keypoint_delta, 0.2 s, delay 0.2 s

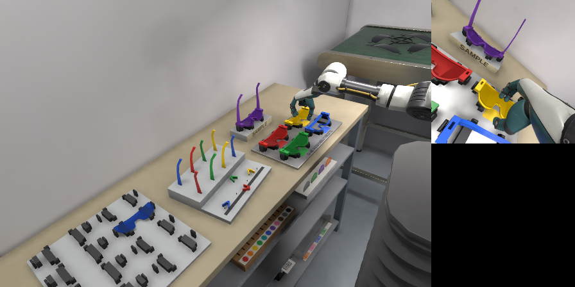R 306 652 1115, 1 100 1, -74 0 67, 43, tips 15 18 124, 24 75 125, 6 76 126, -10 41 66, -21 39 59. Base. Camera 697, -5 56 82, 100 9 0

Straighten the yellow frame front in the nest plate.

R504500497503499495496499501t500500500i500500500m500500499r500500500l500500499 B500500500
